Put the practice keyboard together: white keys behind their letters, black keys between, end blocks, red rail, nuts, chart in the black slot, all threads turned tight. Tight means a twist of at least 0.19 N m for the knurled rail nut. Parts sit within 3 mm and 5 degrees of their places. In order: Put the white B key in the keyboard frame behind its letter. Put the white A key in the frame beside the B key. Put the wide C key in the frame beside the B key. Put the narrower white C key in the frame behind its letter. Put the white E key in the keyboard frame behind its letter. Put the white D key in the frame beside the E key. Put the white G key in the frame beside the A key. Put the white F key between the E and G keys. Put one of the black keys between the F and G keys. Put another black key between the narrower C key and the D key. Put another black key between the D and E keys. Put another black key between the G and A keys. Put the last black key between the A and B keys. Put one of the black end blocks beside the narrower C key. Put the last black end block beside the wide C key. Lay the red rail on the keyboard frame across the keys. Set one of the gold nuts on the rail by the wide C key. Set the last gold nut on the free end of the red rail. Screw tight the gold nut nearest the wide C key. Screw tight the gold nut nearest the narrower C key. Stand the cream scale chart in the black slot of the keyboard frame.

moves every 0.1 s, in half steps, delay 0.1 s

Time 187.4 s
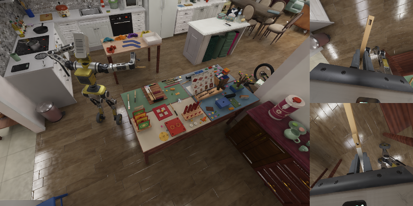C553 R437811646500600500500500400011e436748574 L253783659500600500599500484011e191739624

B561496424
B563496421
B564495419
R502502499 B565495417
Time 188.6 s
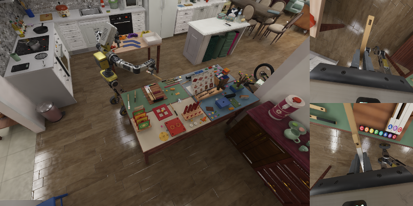C553 R501811606500600500432500427011e452748553 L375783739500600500562500421011e306739756

B556497429
B553497434
B549497438
B545497442
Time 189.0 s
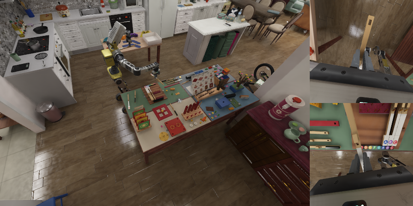C553 R513811587500600500418500442011e454748546 L417783744500600500544500410011e352739774

L497498499 B541498447
B537499453
R499498503 B533499459
B528499465
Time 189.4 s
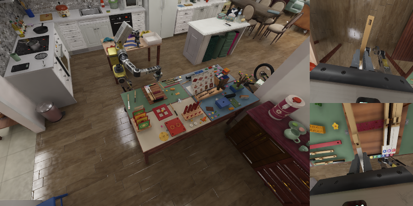C553 R518811573500600500411500455011e454748541 L446783742500600500530500405011e387739781

B523499471
B518500477
B513500484
R501498502 L497500502 B507500491
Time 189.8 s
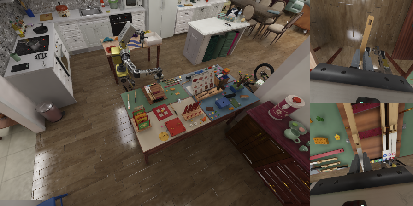C553 R520811565500600500408500462011e454748538 L461783739500600500523500403011e404739783

hold
hold
hold
hold
